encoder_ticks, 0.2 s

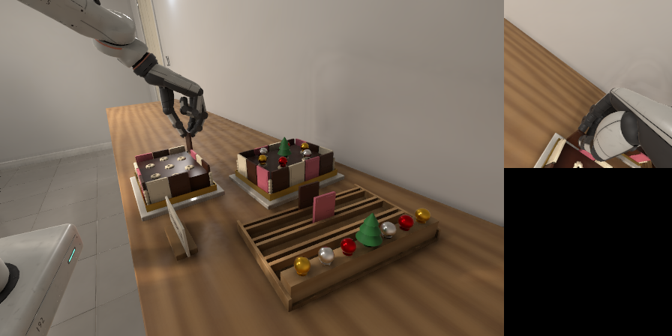R joints -45 -1 117 -45 43 46, 480 348 935, 0 1 -100, 98 19 0, 2, tips 22 54 176, 34 77 178, 9 77 178, -15 61 80, -31 60 73. Torso joints 395. Camera 438 -406 1121, 27 87 -41, 94 -33 -6
1532,2034,3381,1541,2533,2567,2,22,54,176,34,77,178,9,77,178,-15,61,80,-31,60,73,395

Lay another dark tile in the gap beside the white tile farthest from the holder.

1530,2047,3404,1520,2501,2615,0,23,63,174,33,73,177,8,73,176,-15,61,79,-30,59,73,395
